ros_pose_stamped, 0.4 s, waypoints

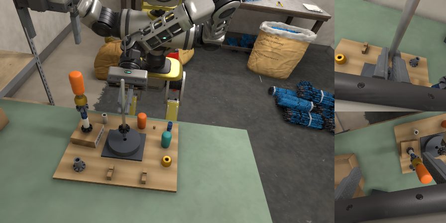R 379 -257 322, 0 0 -100, 0 100 0, 110. L 483 -57 180, 89 3 -46, 3 -100 0, 9. Base. Camera 906 39 607, -72 5 -70, -5 99 12
right_pose: {position: {x: 0.3789, y: -0.2570, z: 0.3215}, orientation: {x: 0.000, y: -1.000, z: 0.000, w: 0.000}}
right_gripper: {position: 0.1100}
left_pose: {position: {x: 0.4827, y: -0.0568, z: 0.1800}, orientation: {x: -0.854, y: -0.013, z: -0.521, w: 0.008}}
left_gripper: {position: 0.0086}
base: {forward: 0.0000, left: 0.0000, turn_left: 0.000}

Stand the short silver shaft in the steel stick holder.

right_pose: {position: {x: 0.3789, y: -0.2569, z: 0.3215}, orientation: {x: 0.000, y: -1.000, z: 0.000, w: 0.000}}
left_pose: {position: {x: 0.4824, y: -0.0561, z: 0.1544}, orientation: {x: -0.854, y: -0.013, z: -0.521, w: 0.007}}
left_gripper: {position: 0.0000}
base: {forward: -0.0002, left: 0.0001, turn_left: 0.000}
